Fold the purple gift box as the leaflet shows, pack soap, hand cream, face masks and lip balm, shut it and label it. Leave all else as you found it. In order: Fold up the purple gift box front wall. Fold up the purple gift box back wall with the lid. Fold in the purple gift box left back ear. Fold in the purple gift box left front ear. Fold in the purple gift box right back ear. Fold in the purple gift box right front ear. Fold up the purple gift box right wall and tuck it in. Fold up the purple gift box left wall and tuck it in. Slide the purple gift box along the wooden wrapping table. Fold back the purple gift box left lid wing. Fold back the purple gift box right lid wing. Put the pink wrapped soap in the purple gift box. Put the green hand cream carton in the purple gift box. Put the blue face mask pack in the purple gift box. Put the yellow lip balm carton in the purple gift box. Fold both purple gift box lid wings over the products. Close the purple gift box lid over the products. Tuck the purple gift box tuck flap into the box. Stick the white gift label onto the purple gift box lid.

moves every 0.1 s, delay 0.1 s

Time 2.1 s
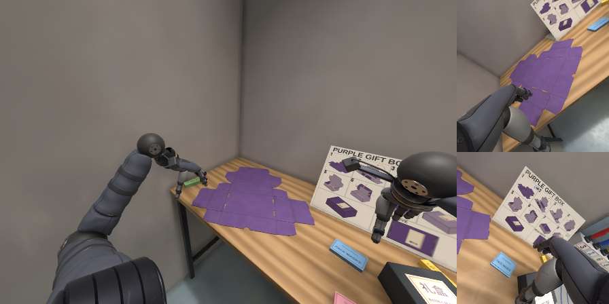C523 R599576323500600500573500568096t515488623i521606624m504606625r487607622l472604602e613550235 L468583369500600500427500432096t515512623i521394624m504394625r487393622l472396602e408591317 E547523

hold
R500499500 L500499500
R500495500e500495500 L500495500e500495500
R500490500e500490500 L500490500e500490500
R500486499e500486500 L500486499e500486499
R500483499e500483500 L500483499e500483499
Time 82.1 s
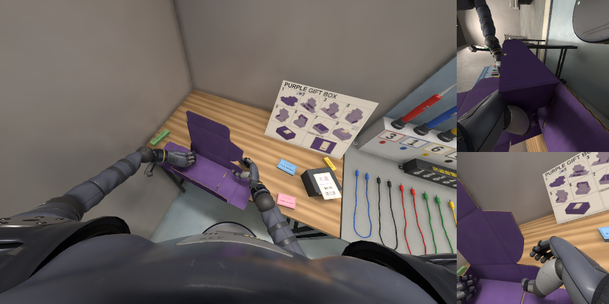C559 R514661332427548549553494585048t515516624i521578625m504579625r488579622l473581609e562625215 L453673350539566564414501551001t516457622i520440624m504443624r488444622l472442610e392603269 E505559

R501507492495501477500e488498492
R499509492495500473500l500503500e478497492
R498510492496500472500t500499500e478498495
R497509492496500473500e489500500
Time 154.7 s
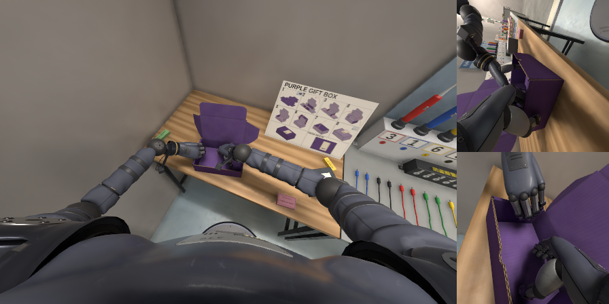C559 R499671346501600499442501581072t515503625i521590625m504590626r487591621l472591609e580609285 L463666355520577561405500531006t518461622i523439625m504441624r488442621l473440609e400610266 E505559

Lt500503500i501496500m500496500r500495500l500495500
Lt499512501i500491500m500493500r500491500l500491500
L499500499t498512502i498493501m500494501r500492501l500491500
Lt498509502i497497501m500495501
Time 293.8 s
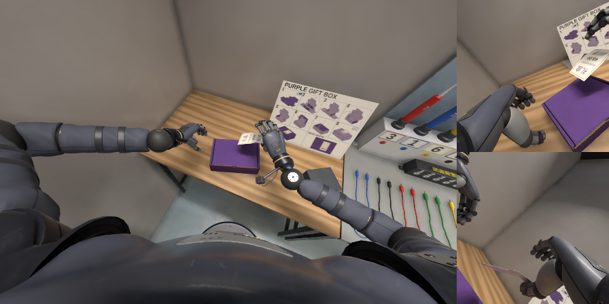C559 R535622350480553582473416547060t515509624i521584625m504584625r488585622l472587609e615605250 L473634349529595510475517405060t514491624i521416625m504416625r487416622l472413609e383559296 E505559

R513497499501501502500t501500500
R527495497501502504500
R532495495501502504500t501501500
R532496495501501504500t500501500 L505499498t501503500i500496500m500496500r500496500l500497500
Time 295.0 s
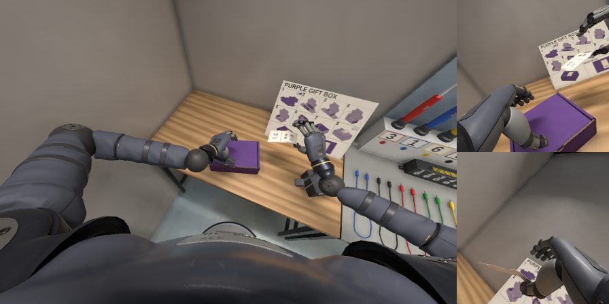C559 R571616346477546586490411545060t515509624i521584625m504584625r488585622l472587609e631586239 L509636339539590521476532408080t515501624i521405625m504406625r487405622l473406607e404577308 E505559

R531496496501502505500 L552504485506501496500t500509499i500492499m500491500r500492500l499491496e546527507
R529496496501502504500t499500500 L550505486505501496500t500503500i500497500m500497500r500497500l499496498e545526502
R518497497501501502500 L539513491504500497500t500507499i500494499m500493500r500493500l500495497e537522498
L526522498503500497500l500497498e527519495
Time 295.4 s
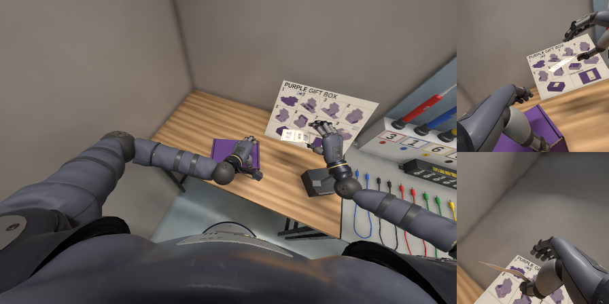C559 R583614344476543587496410544060t515509624i521584625m504584625r488585622l472587609e635577236 L531638334544586527477540411096t515509624i521398625m504398625r488398622l472398604e424589312 E505559

L513532505e516516493
L504537511e510514492
L501531516l500501501e507509494
L501522519500498500500e507505497
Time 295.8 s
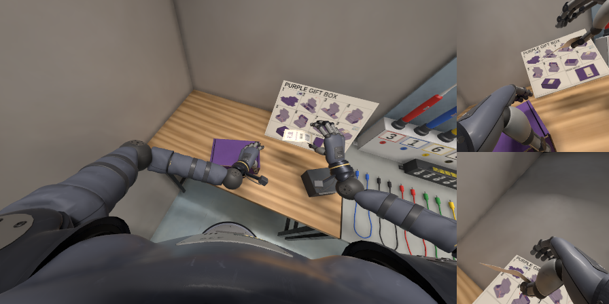C559 R584614344476543587497410544060t514509624i521584625m504584625r488585622l472587609e636576235 L537652337546584528477542412096t515513623i521395624m504394625r488393622l472396602e433596309 E505559

Rt501500500 L502511522500496500500l500500501e510503500
L502503524501493500500e511501501
L501500526501492500500t499498501e512500502
L502500526500492500500e513500502
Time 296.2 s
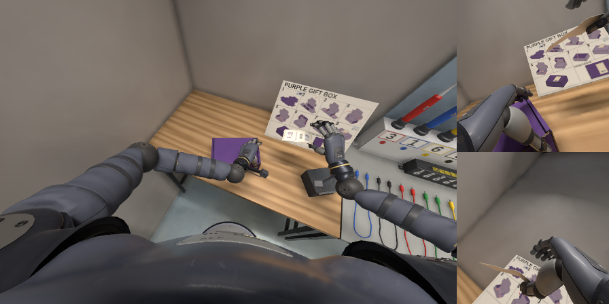C559 R584614344476543587497410544060t515509624i521584625m504584625r488585622l472587609e636576236 L538656347544584532484542411096t516514622i521395624m504394625r488393622l472397603e437598309 E505559

L500500527500492500500l500498499e512499502
L499499526500492500500t498497501
L497500526500492500500t498497501
L497500526501493500500
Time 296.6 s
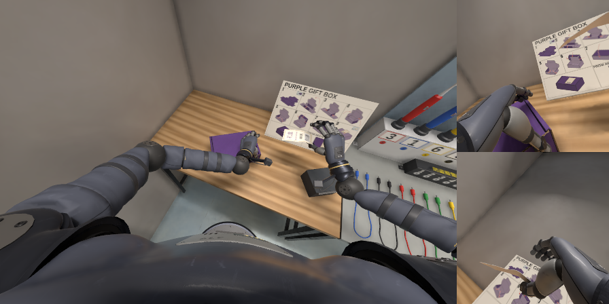C559 R583614344476543587497410544060t515509624i521584625m504584625r488585622l472587609e636576236 L538656359540584537495542409096t516513623i521395624m504394625r488393622l472396602e442598309 E505559

L495500525501493501500
L494499525500492500500e511497503
Rt500499500 L493500525500492500500e510496503
L493500525500492500500t498499500e510497502
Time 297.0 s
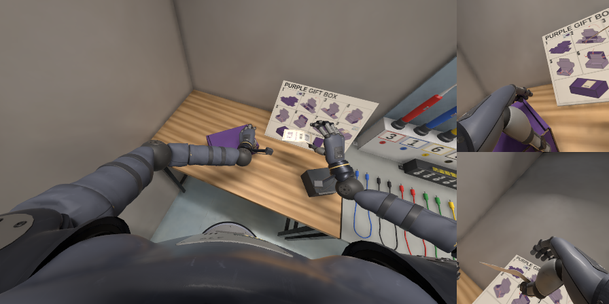C559 R584614344476543587497410544060t515509624i521584625m504584625r488585622l472587609e636576236 L536656370535584541506542409096t515512623i521395624m504394625r488393622l472395602e447597310 E505559

L492499524500493500500e510498502
L491500523501493500500e509498501
L491500520501493500500
Rt499500500 L490499517500494500500
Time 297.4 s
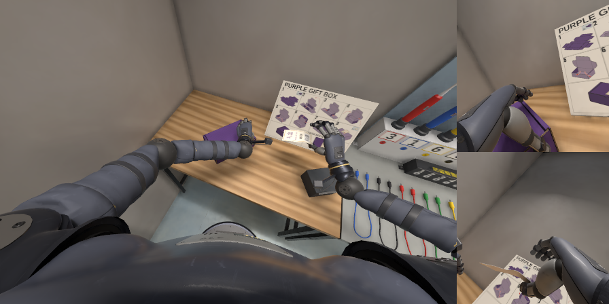C559 R583614344476543587497410544060t515509624i521584625m504584625r488585622l472587609e636576236 L532656380530584545516542411096t515512623i521395624m504394625r488393622l472395602e451596311 E505559

L490500516500495500500
L490500517500495500500
Rt500501500 L490499517500494500500t499499500
L491498515500495501500
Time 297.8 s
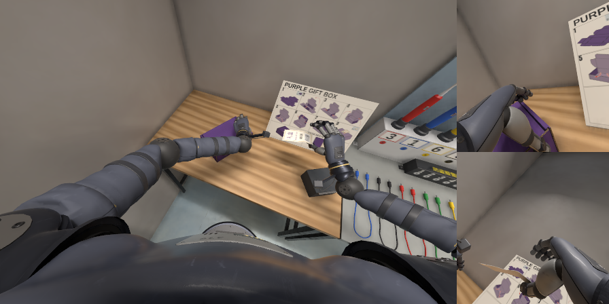C559 R583614344476543587497410544060t514509624i521584625m504584625r488585622l472587609e636576236 L527656388526584547524542412096t515512623i521395624m504394625r488393622l472395602e453595311 E505559

L499492502500500501500
L505482490498504500500e486492507
L499472484494507501500t501501500e471485512
L489464482491509502500e459479514
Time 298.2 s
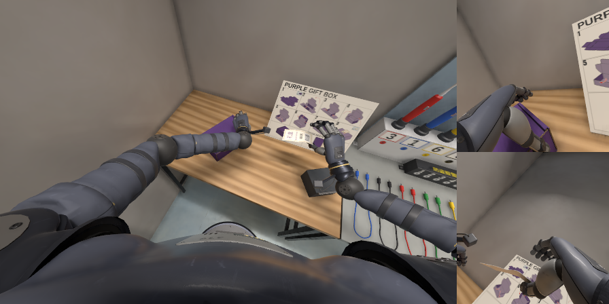C559 R583614344476543587497410544060t515509624i521584625m504584625r488585622l472587609e636576236 L527651388526586545522540411096t514511623i521395624m504394625r488393622l472395602e452594312 E505559

Rt501500500 L483461482489509502500e457474513
L484463483489508502500e463474510
L491477489493505501500e478483506
L498493495
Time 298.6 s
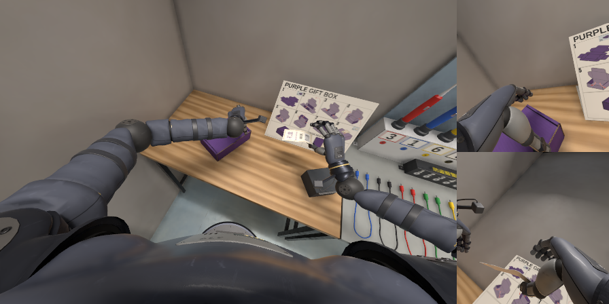C559 R584614344476543587497410544060t515509624i521584625m504584625r488585622l472587609e636576236 L521635380528592529510527404096t515512623i521395624m504394625r488393622l472395602e435583318 E505559

hold
hold
hold
L499500500500501500500
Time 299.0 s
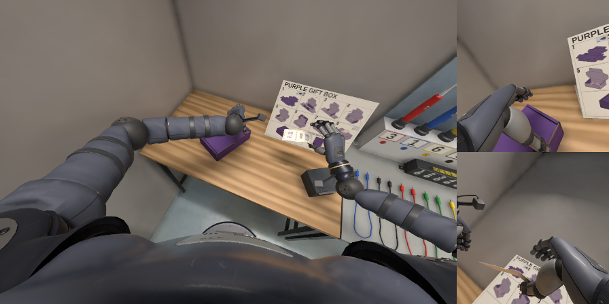C559 R583614344476543587497410544060t515509624i521584625m504584625r488585622l472587609e636576236 L521635379528592528510526404096t515512623i521395624m504394625r488393622l472395602e433582318 E505559

hold
hold
hold
hold
hold
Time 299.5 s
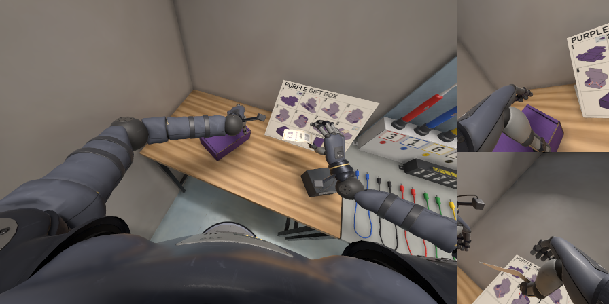C559 R584614344476543587497410544060t515509624i521584625m504584625r488585622l472587609e636576236 L521635379528592527509526404096t515512623i521395624m504394625r488393622l472395602e433582318 E505559

Rt499500500
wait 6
Rt501500500
hold
hold
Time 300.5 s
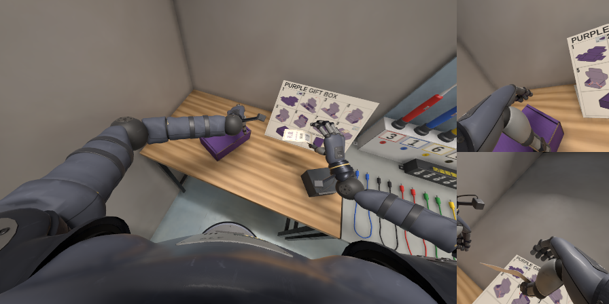C559 R584614344476543587497410544060t515509624i521584625m504584625r488585622l472587609e636576236 L521635379528592527509526404096t515512623i521395624m504394625r488393622l472395602e433582318 E505559

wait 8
Rt499500500
hold
hold
hold
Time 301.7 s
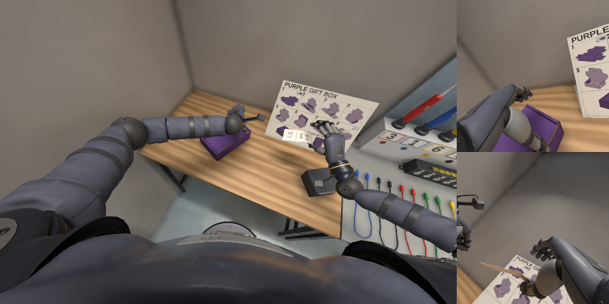C559 R584614344476543587497410544060t515509624i521584625m504584625r488585622l472587609e636576236 L521635379528592527509526404096t515512623i521395624m504394625r488393622l472395602e433582318 E505559

hold
hold
hold
Rt501500500
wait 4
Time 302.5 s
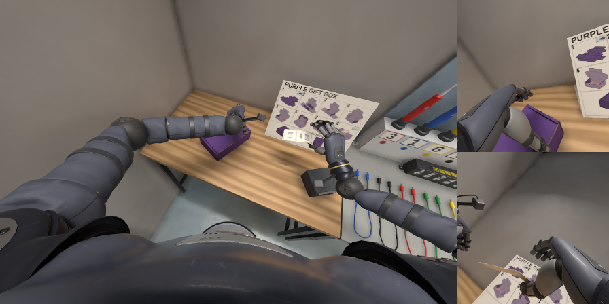C559 R584614344476543587497410544060t515509624i521584625m504584625r488585622l472587609e636576236 L521635379528592527509526404096t515512623i521395624m504394625r488393622l472395602e433582318 E505559

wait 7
Rt499500500
hold
hold
hold
hold
hold
hold
Rt501500500
hold
hold
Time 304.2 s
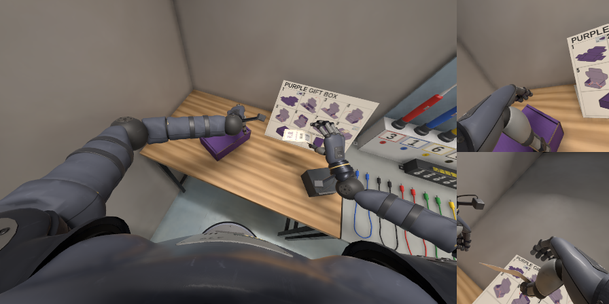C559 R584614344476543587497410544060t515509624i521584625m504584625r488585622l472587609e636576236 L521635379528592527509526404096t515512623i521395624m504394625r488393622l472395602e433582318 E505559

hold
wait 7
Rt500500499
hold
Rt499500500
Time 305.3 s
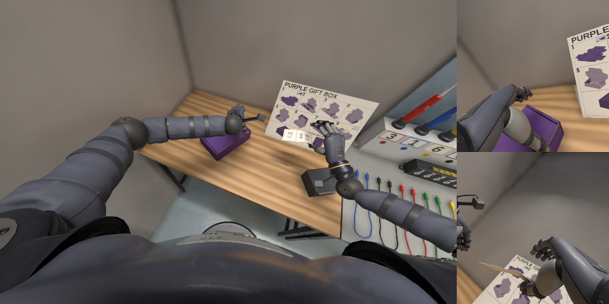C559 R584614344476543587497410544060t515509624i521584625m504584625r488585622l472587609e636576236 L521635379528592527509526404096t515512623i521395624m504394625r488393622l472395602e433582318 E505559

hold
hold
hold
hold
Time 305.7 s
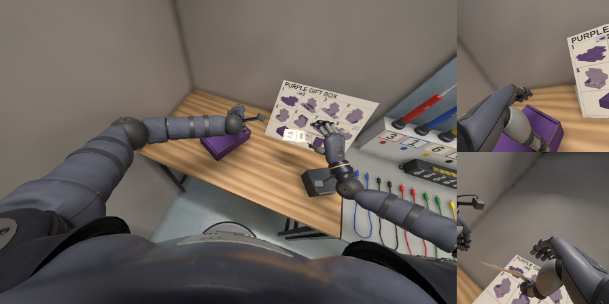C559 R584614344476543587497410544060t515509624i521584625m504584625r488585622l472587609e636576236 L521635379528592527509526404096t515512623i521395624m504394625r488393622l472395602e433582318 E505559

hold
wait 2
Rt501500500
hold
hold
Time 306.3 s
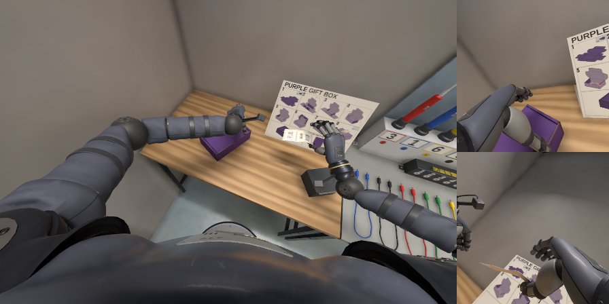C559 R584614344476543587497410544060t515509624i521584625m504584625r488585622l472587609e636576236 L521635379528592527509526404096t515512623i521395624m504394625r488393622l472395602e433582318 E505559

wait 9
Rt499500500
hold
hold
Rt500500501
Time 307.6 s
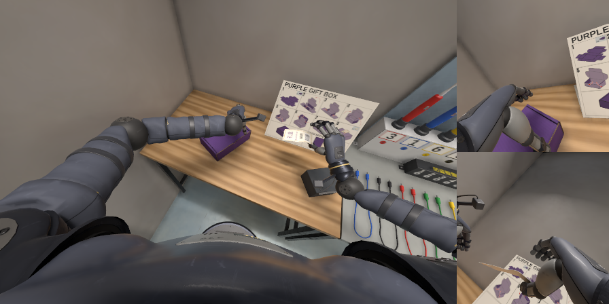C559 R584614344476543587497410544060t515509624i521584625m504584625r488585622l472587609e636576236 L521635379528592527509526404096t515512623i521395624m504394625r488393622l472395602e433582318 E505559

hold
hold
hold
hold
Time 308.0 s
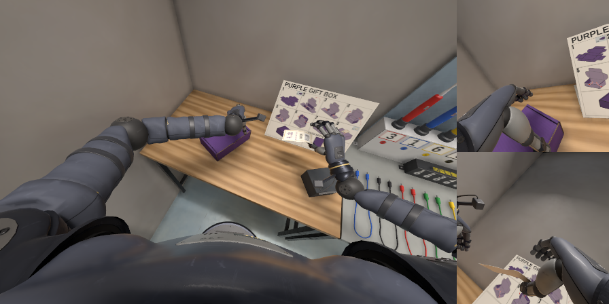C559 R584614344476543587497410544060t515509625i521584625m504584625r488585622l472587609e636576236 L521635379528592527509526404096t515512623i521395624m504394625r488393622l472395602e433582318 E505559

hold
Rt501500499
hold
hold
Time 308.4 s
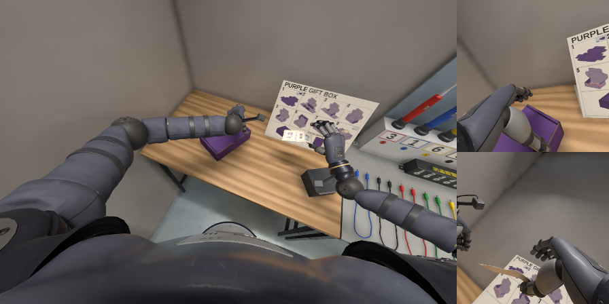C559 R584614344476543587497410544060t515509625i521584625m504584625r488585622l472587609e636576236 L521635379528592527509526404096t515512623i521395624m504394625r488393622l472395602e433582318 E505559

hold
hold
hold
hold
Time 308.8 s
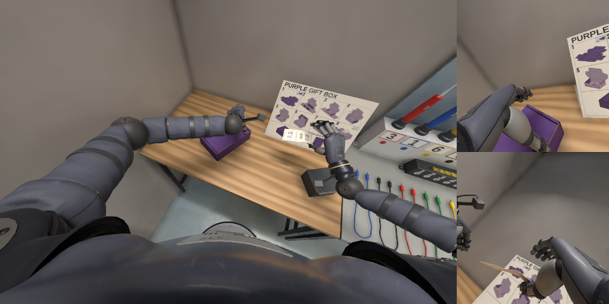C559 R584614344476543587497410544060t515509624i521584625m504584625r488585622l472587609e636576236 L521635379528592527509526404096t515512623i521395624m504394625r488393622l472395602e433582318 E505559

hold
Rt499500500
hold
hold
hold
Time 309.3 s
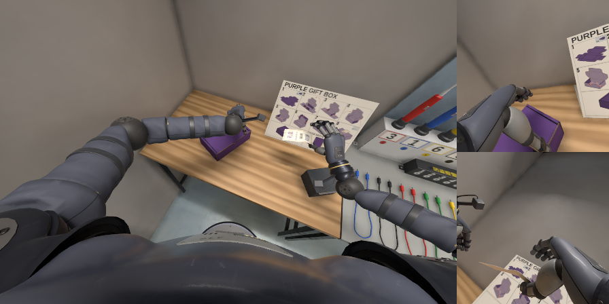C559 R584614344476543587497410544060t515509624i521584625m504584625r488585622l472587609e636576236 L521635379528592527509526404096t515512623i521395624m504394625r488393622l472395602e433582318 E505559

hold
hold
hold
hold
hold
hold
Rt501500500
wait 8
Rt499500500
Rt499500501
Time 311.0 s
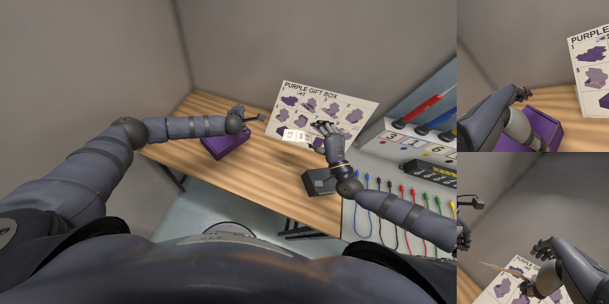C559 R584614344476543587497410544060t515509624i521584625m504584625r488585622l472587609e636576236 L521635379528592527509526404096t515512623i521395624m504394625r488393622l472395602e433582318 E505559

hold
hold
hold
hold
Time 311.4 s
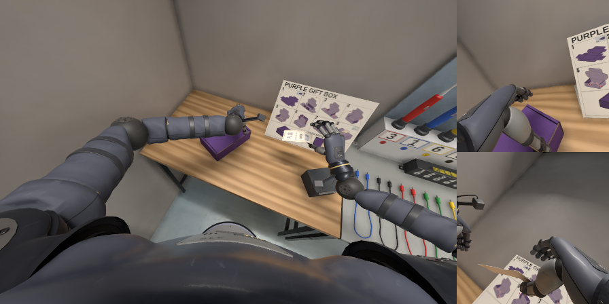C559 R584614344476543587497410544060t515509625i521584625m504584625r488585622l472587609e636576236 L521635379528592527509526404096t515512623i521395624m504394625r488393622l472395602e433582318 E505559

Rt500501499
hold
hold
hold
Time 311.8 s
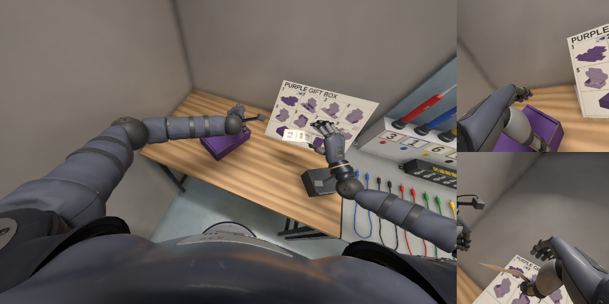C559 R584614344476543587497410544059t515510624i521584625m504584625r488585622l472587609e636576236 L521635379528592527509526404096t515512623i521395624m504394625r488393622l472395602e433582318 E505559

Rt500499500
hold
hold
Rt501499500
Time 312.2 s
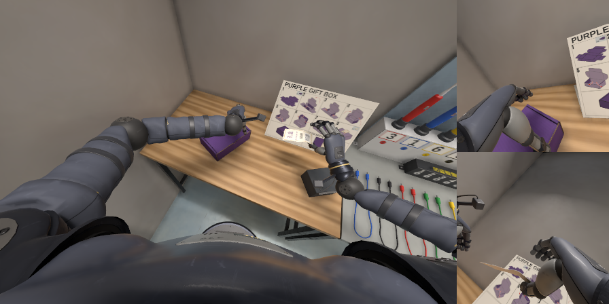C559 R584614344476543587497410544060t515510624i521584625m504584625r488585622l472587609e636576236 L521635379528592527509526404096t515512623i521395624m504394625r488393622l472395602e433582318 E505559

hold
hold
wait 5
Rt499500500
hold
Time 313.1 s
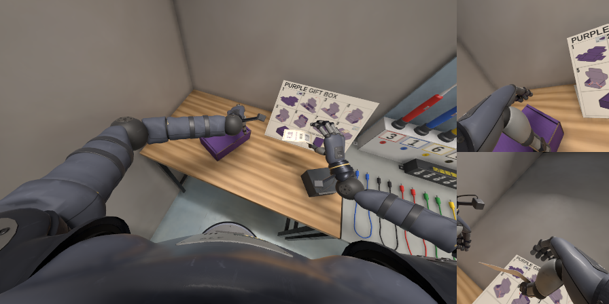C559 R584614344476543587497410544060t515509624i521584625m504584625r488585622l472587609e636576236 L521635379528592527509526404096t515512623i521395624m504394625r488393622l472395602e433582318 E505559

hold
Rt500501500
hold
hold
hold
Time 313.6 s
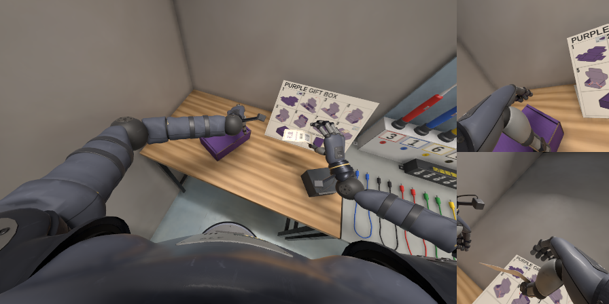C559 R584614344476543587497410544060t515509624i521584625m504584625r488585622l472587609e636576236 L521635379528592527509526404096t515512623i521395624m504394625r488393622l472395602e433582318 E505559

hold
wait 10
Rt500500501
hold
hold
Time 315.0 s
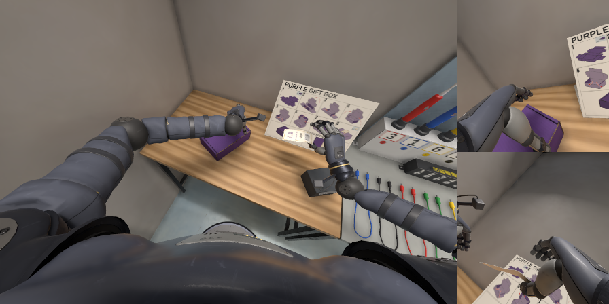C559 R584614344476543587497410544060t515509625i521584625m504584625r488585622l472587609e636576236 L521635379528592527509526404096t515512623i521395624m504394625r488393622l472395602e433582318 E505559

hold
hold
Rt501499499
hold
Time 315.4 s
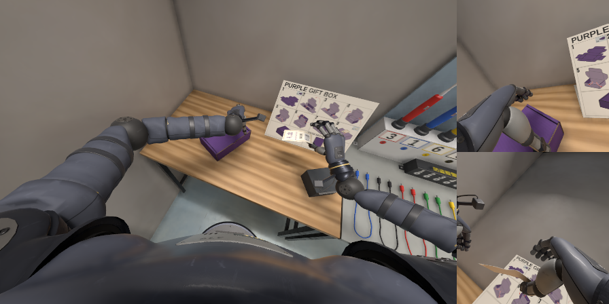C559 R584614344476543587497410544060t515509625i521584625m504584625r488585622l472587609e636576236 L521635379528592527509526404096t515512623i521395624m504394625r488393622l472395602e433582318 E505559

hold
hold
hold
hold
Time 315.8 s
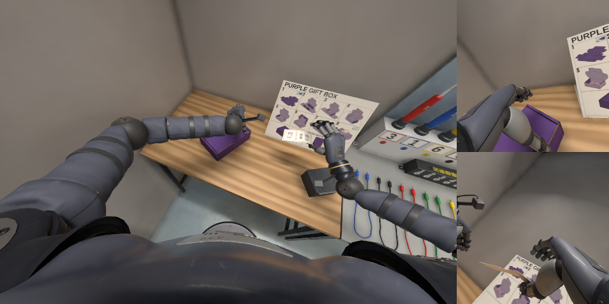C559 R584614344476543587497410544061t516509624i521584625m504584625r488585622l472587609e636576236 L521635379528592527509526404096t515512623i521395624m504394625r488393622l472395602e433582318 E505559

Rt499501500
hold
hold
hold
hold
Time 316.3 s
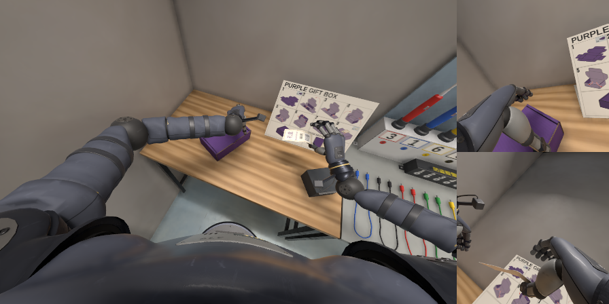C559 R584614344476543587497410544060t515509624i521584625m504584625r488585622l472587609e636576236 L521635379528592527509526404096t515512623i521395624m504394625r488393622l472395602e433582318 E505559

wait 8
Rt501501500
hold
hold
hold
hold
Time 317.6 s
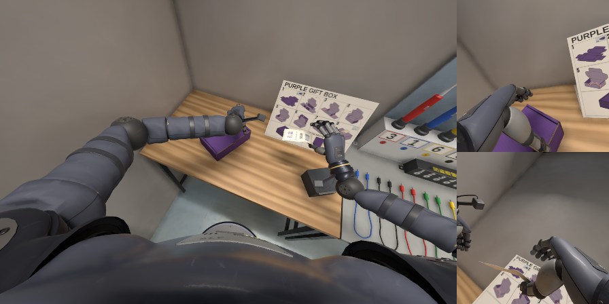C559 R584614344476543587497410544059t515510624i521584625m504584625r488585622l472587609e636576236 L521635379528592527509526404096t515512623i521395624m504394625r488393622l472395602e433582318 E505559

hold
hold
Rt499500500
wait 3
Rt500499500
hold
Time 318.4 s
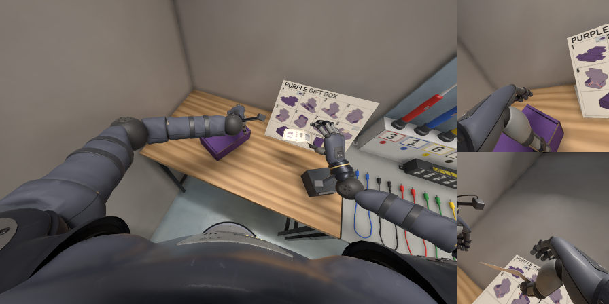C559 R584614344476543587497410544059t515510624i521584625m504584625r488585622l472587609e636576236 L521635379528592527509526404096t515512623i521395624m504394625r488393622l472395602e433582318 E505559

hold
hold
Rt500500501
hold
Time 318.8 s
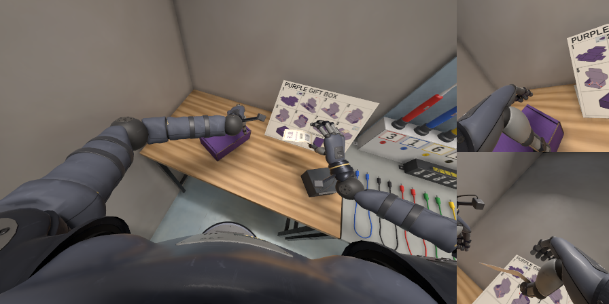C559 R584614344476543587497410544060t515509624i521584625m504584625r488585622l472587609e636576236 L521635379528592527509526404096t515512623i521395624m504394625r488393622l472395602e433582318 E505559

hold
Rt501500500
hold
hold
